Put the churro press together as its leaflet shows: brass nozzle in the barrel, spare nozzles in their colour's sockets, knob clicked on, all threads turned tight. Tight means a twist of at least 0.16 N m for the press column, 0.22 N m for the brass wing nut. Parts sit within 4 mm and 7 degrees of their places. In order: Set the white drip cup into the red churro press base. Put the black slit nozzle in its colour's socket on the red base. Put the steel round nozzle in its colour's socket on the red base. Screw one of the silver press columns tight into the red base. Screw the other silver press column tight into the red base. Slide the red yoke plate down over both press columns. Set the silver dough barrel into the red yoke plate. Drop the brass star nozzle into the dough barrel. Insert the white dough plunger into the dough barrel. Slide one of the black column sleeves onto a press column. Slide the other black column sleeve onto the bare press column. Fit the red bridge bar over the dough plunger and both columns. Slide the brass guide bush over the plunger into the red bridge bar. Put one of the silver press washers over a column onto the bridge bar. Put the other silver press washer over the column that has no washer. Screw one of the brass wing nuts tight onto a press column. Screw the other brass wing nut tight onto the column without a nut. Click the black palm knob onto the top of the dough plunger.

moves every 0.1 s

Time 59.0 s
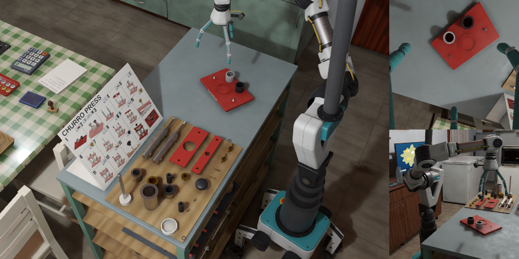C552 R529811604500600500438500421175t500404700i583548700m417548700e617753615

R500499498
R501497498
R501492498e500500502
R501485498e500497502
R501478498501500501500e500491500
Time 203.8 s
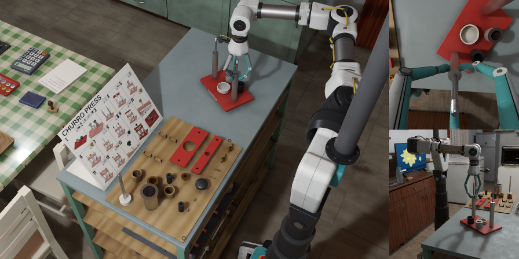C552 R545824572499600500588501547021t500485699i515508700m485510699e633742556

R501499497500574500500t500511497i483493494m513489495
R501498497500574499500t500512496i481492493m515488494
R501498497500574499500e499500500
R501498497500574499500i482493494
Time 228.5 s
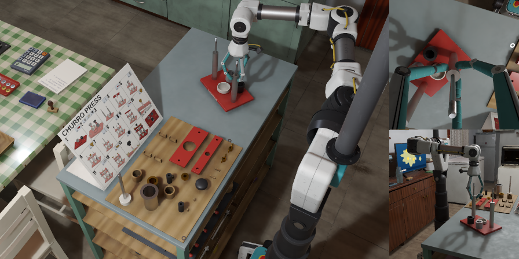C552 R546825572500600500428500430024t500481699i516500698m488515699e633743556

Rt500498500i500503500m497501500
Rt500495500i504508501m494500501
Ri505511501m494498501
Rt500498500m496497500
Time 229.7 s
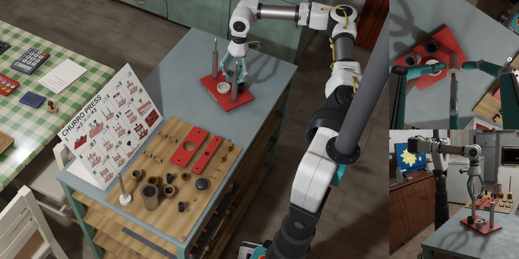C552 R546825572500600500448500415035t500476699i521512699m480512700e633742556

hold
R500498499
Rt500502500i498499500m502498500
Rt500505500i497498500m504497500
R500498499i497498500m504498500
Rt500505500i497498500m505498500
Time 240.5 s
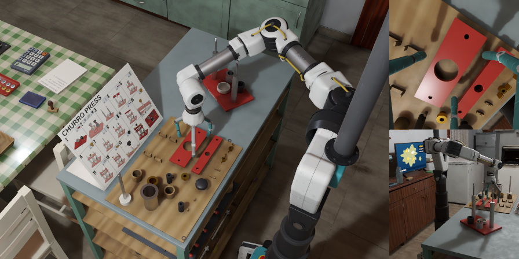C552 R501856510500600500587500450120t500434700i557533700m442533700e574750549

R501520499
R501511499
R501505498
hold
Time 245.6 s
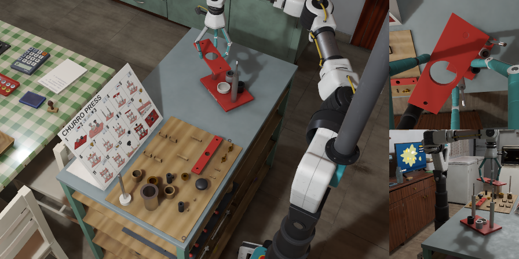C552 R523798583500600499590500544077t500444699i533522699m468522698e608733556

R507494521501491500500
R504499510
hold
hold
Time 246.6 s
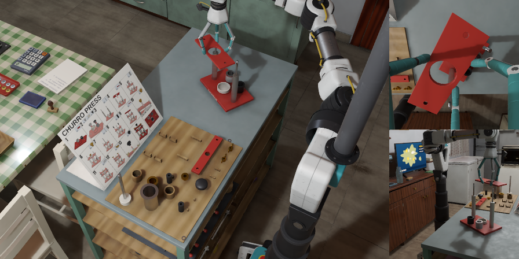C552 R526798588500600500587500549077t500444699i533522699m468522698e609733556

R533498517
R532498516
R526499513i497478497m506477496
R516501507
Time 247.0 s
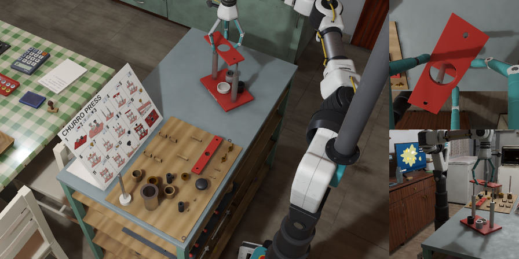C552 R535798594500600500587500550077t500444699i533522699m468522698e617733556

R509502503
hold
R502500498
hold
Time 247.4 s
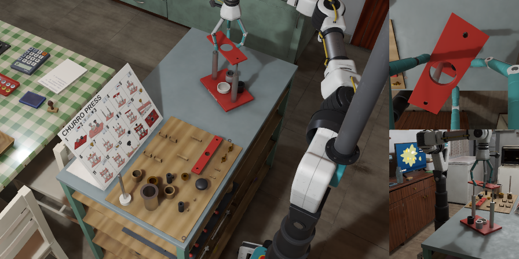C552 R538799595500600500586500550077t500443699i534522699m469522698e618734556

hold
hold
R500499498
R500501498
R500503498500501500500
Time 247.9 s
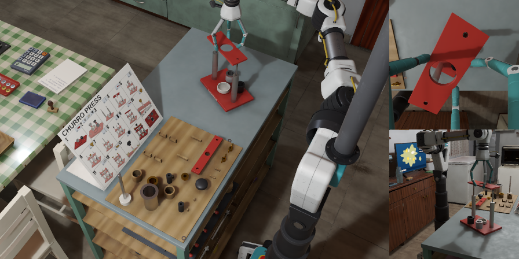C552 R538799595500600500587500550077t500443699i534522699m469522698e618734556

R500503498
R501502498
hold
hold
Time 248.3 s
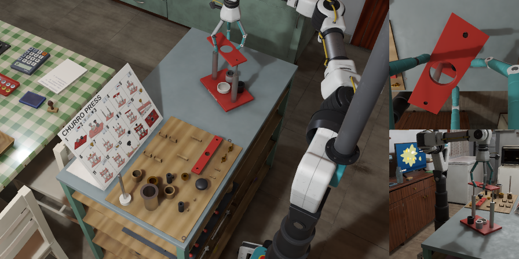C552 R538801595500600500587500549077t500443699i534522699m469522698e618735556

hold
R500502498
R500505498
R500506498
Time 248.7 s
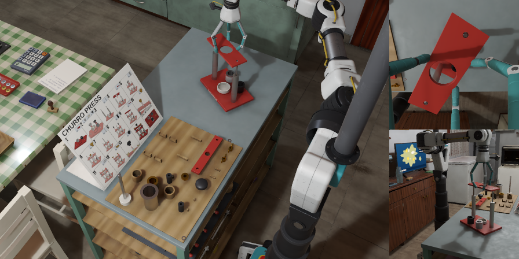C552 R538802595500600500587500549077t500443699i534522699m469522698e618735557

R501505498
R501503498
hold
R501500498
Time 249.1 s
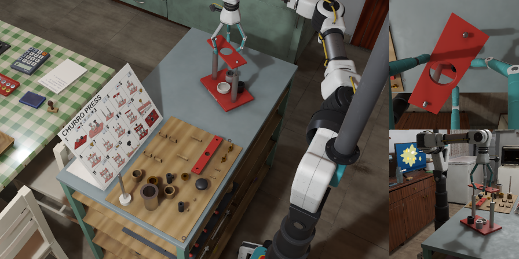C552 R538804595500600500587500549077t500443699i534522699m469522698e619736557

hold
R500499498
hold
hold
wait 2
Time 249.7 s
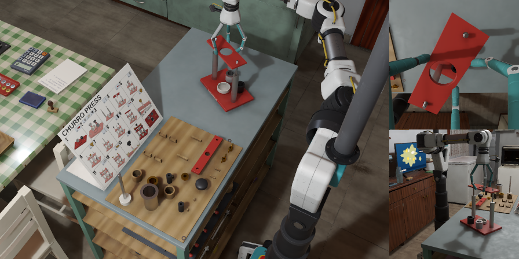C552 R538805595500600500587500549077t500443699i534522699m469522698e619736557

R501504498
R501509498
R501514498
R501516498
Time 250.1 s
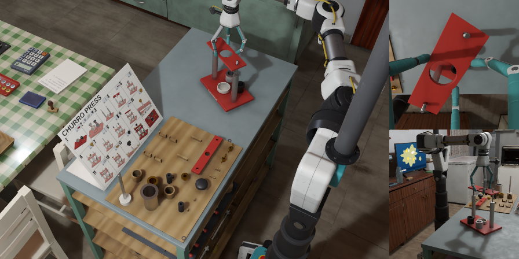C552 R538808595500600500587500549077t500443699i534522699m469522698e619737557

R501516498
R501516498
R500516498
R501517497
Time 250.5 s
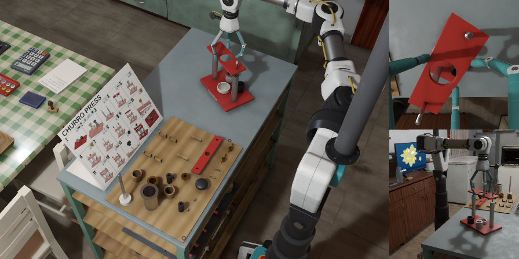C552 R538814595500600500587500549077t500443699i534522699m469522698e619739557

R500516497
R500514497
R500511498
R500507498
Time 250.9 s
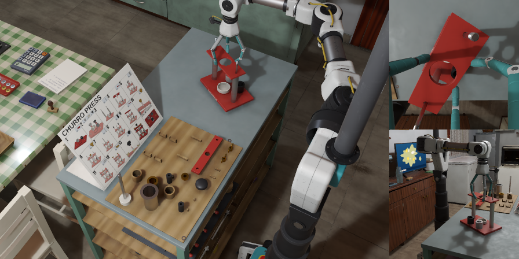C552 R538819595500600500587500549077t500443699i534522699m469522698e619741557

hold
R501500498
hold
R501498498
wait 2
Rt500517499i497492499m505491499
Rt500501500i499500500m500500501
Rt500499500i501500500m499500500
Rt500498500i502500500m498500500
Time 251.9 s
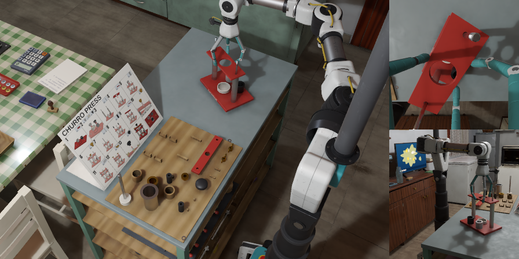C552 R538820595500600500587500549081t500441699i534523699m468524699e619741557

Rt500499500i503500500m497500500
R500499498t500498500i503500500m497500500
Rt500493500i513505500m486505500
Rt500489500i523510500m475510500
Rt500493500i516507500m481507500
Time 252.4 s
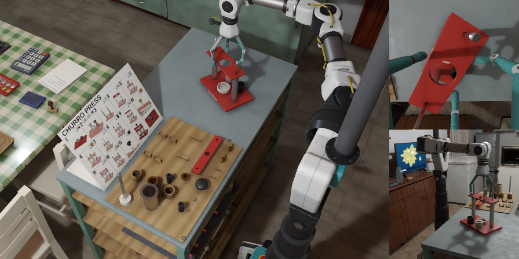C552 R538820595500600500587500549107t500433699i549529699m452529699e619741557

Rt500500501i506503500m493503500
R501493498t500504501m501499501
R501485498t500504500
R501475498t500504500m501499500
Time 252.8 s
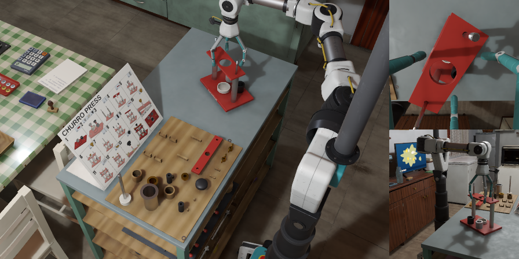C552 R538819595500600500587500549115t500434700i555532699m446532700e619741557

R501468498t500503500e499489499
R500463498
R500461498
R500461498t500505500i494497500m505497500
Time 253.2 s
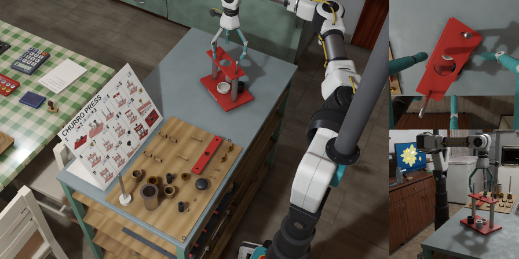C552 R538809595500600500587500549113t500437699i555532699m446531699e619737557

R501461498t500511500i490494500m510494500
R498460493t500512500i489493500m511494500
R493458483t500504500i498498500m502499500
R486465468t500506500i491495500m508495500
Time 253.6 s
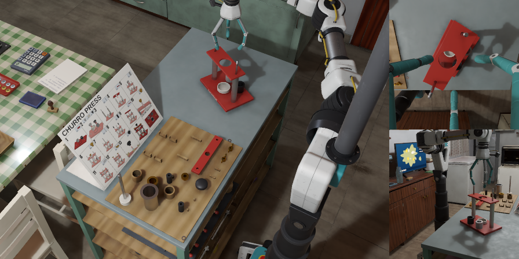C552 R537796594500600500587500549089t500449700i545525699m456525699e618734556

R478478453t500502500i498499500m502499500
R473494441t500504500i496498500m504497500e489494499
R470505436t500513498i486492498m514492498
R469510434t500503500i496498500m504498500
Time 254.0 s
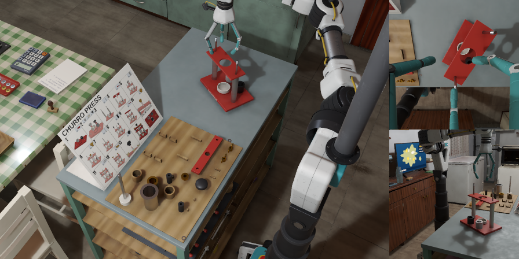C552 R529792578500600501587500549072t500457699i537521699m464521699e615731556

R469512433t500497501i504502501m496503501
R469513433t500494501
R469514433e474500498
R469514433e469497496
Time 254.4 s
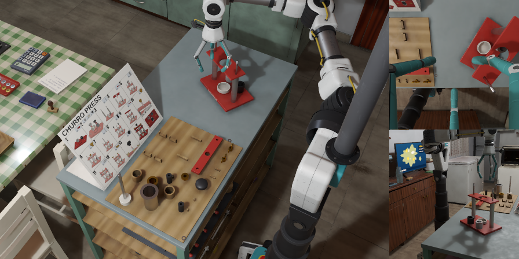C552 R518796557500600501587499549079t500454700i540523700m461523700e607730555

R469514434
R469514434
R469514434
R469514433
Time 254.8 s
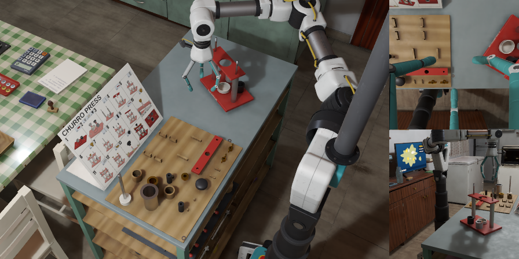C552 R508801536500600501587499549079t500454700i540523700m460523700e594729553

R469513433e457498487
R469513433
R469513434
R469514434
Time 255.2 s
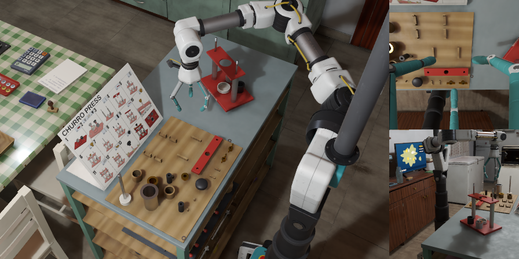C552 R497806515501600501587499549079t500454700i540523700m460523700e579728548

R469514434
R469514434
R469513434e452504470
R469513434e453504467
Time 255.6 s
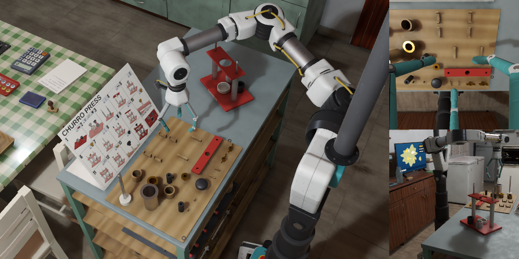C552 R487811494501600500587499549079t500454700i540523700m460523700e562730539

R470514434e454505464
R469514434e455507461
R470514434
R469514434
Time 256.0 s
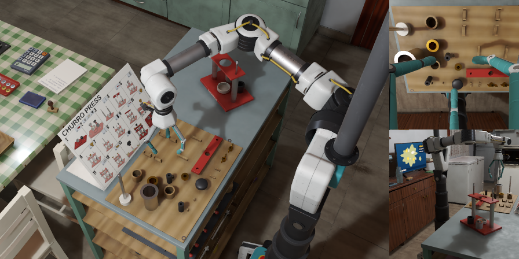C552 R476816473501600500587499549079t500454700i540523700m460523700e546731526

R469514433
R470515435
R472516438
R477520449
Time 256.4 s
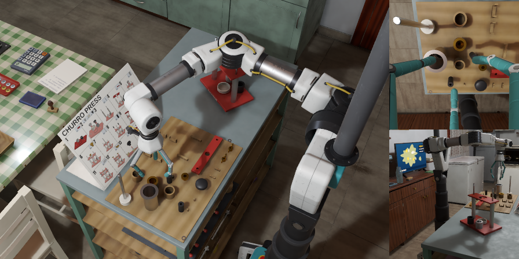C552 R466821452501600500587499549079t500454700i540523700m460523700e532735509

R484525464
R491523480
R497515491
hold
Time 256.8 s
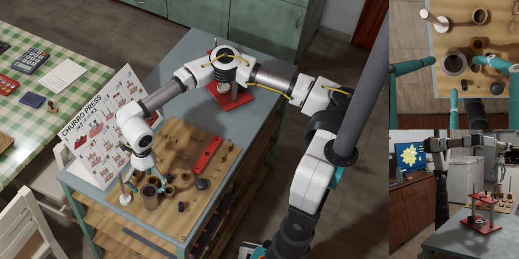C552 R462828443501600500587499549079t500454700i540523700m460523700e527740501

hold
hold
hold
R500506499
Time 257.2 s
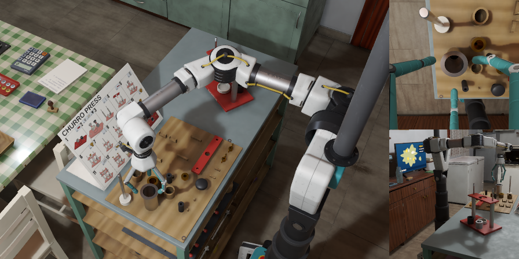C552 R462829443500600500587500549079t500454700i540523700m460523700e527740501

R500513499
R500520499
R500523499
R500522499
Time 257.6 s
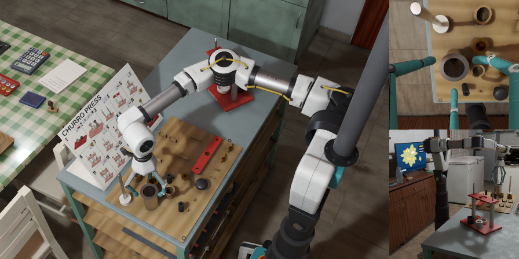C552 R461835443500600500587500549079t500454700i540523700m460523700e527743501

R500518498
R501511498
hold
hold
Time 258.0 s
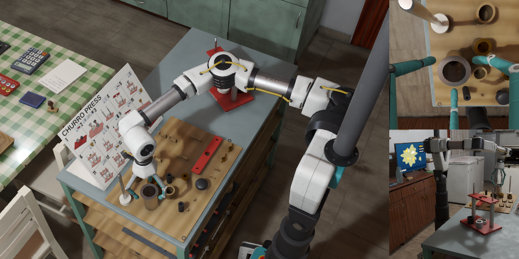C552 R461839443500600500587500549079t500454700i540523700m460523700e527746500

Rt500503500i497499500m502498500
Rt500505500i495498500m504497500
Rt500505500m504497500
Rt500505500i496497500m505497500
Rt500505500i496497500m505497500
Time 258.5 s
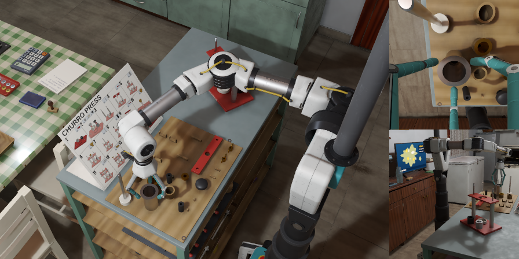C552 R461839443500600500587500549068t500460700i535521700m465520700e527746501

Rt500505500i496497500m505497500
Rt500505500i495497500m505497500
Rt500502499i498499499m502499499
Rt500509498i489494497m512494497
Rt500516496i480488494m521488494
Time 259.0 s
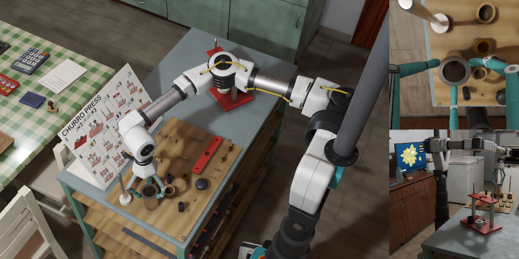C552 R461839443500600500587500549060t500464699i532519699m468518700e527746501

Rt500520495i474485493m526485492
hold
hold
R500489499
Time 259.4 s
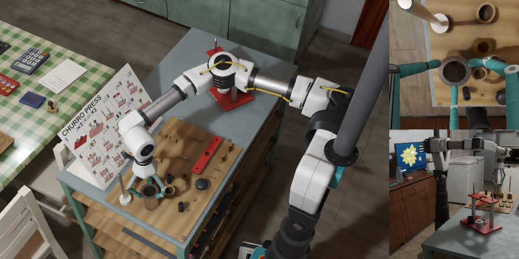C552 R461839443500600500587500549058t500465698i531518699m469518699e527746501

R500479499
R502466501
R505458506
R512454520
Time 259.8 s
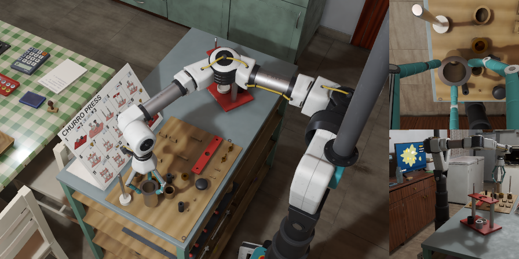C552 R462831444500600500587500549058t500465698i531518699m469518699e528742502

R518455536e522472535
R526462550e530476546
R530470558e536479550
R533476562
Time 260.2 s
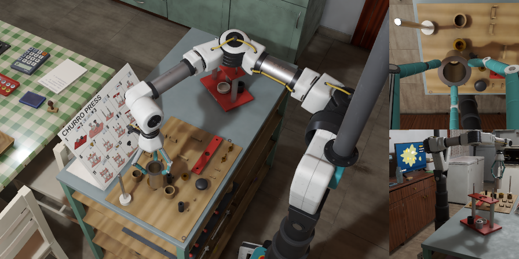C552 R469818458499600500587500549058t500465698i531518699m469518699e536733515

R533479564
R533480563
R533480563
R533480563
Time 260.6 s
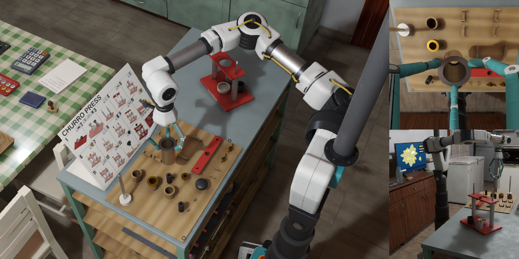C552 R479812479499600500587501549058t500465698i531518699m469518699e551730531

R533480563
R532480563
R533480563e552496531
R533481563e551496527
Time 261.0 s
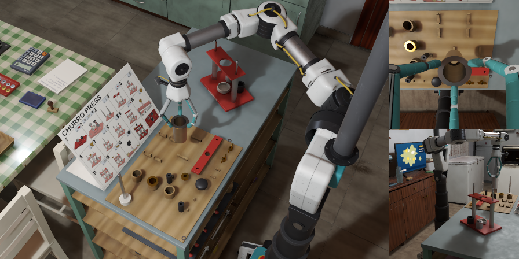C552 R490806500500600500587500549058t500465698i531518699m469518699e568728543

R533480563e551497524
R533480563e551498521
R532480564
R532480564
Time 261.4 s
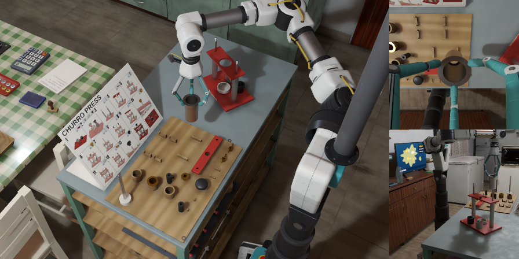C552 R501800521500600500587500549058t500465698i531518699m469518699e585727550

R533480563
R533480563
R533480563
R533480563e536501506
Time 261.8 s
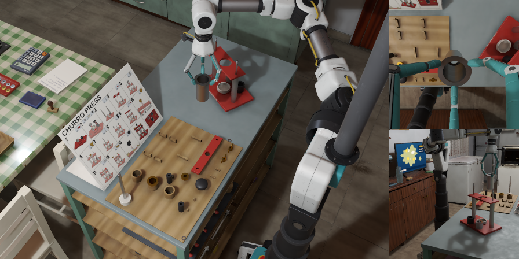C552 R511794543500600500587500549058t500465698i531518699m469518699e600728554

R533480563e534499504
R533479563
R533480563
R532480563
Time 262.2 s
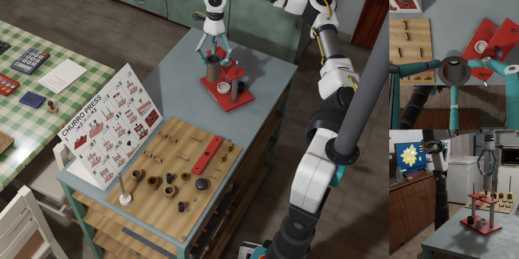C552 R522788564500600500587500549058t500465698i531518699m469518699e610728555

R532482563
R531490560
R528502554
R521516538
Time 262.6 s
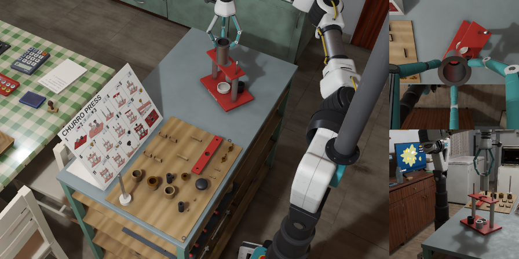C552 R532785584500600499587500549058t500465698i531518699m469518699e615730556

R513524522
R506520508
hold
hold
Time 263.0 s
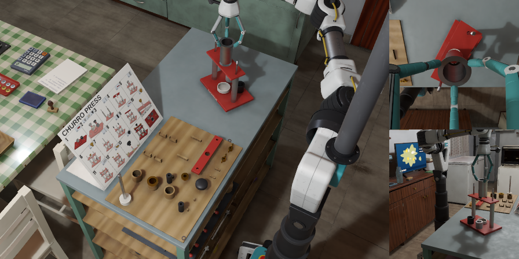C552 R535792590500600500587500549058t500465698i531518699m469518699e617732556

hold
hold
hold
R500500498
R500501498
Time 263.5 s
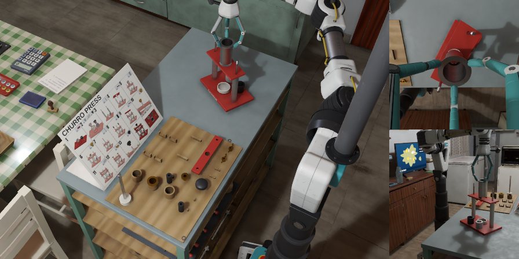C552 R535793590500600500587500549058t500465698i531518699m469518699e617733556

R500502498
hold
hold
hold
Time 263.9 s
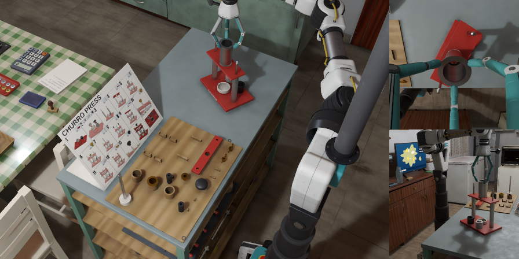C552 R535794590500600500587500549058t500465698i531518699m469518699e617733556

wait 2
R500499498
R500501498
R500502498
R501502498
R501501498
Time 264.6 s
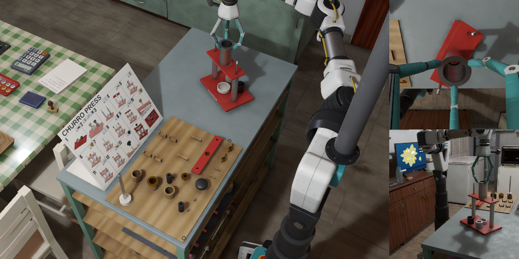C552 R535795590500600500587500549058t500465698i531518699m469518699e617733556

R501500498
hold
hold
hold
R501506498
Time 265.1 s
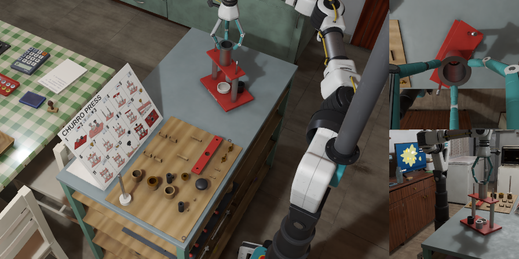C552 R535795590500600500587500549058t500465698i531518699m469518699e617734556

R501515498e500504501
R501526498e502507501
R500532498
R500536498
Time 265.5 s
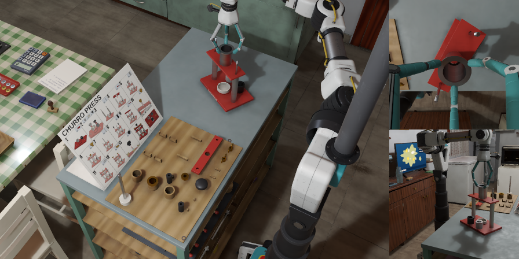C552 R535802591500600500587500549058t500465698i531518699m469518699e618735557

R501537498t500517497m526485492
R501533498
R501527498
R501518498
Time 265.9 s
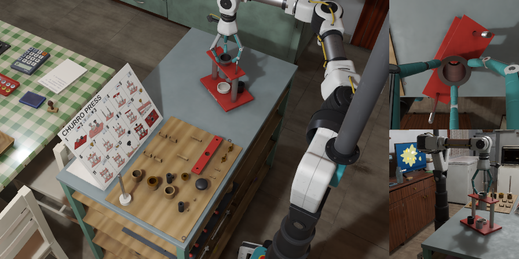C552 R535814590500600500587500549058t500465699i531518699m469518699e618739557

R500511498
R500505498
hold
hold
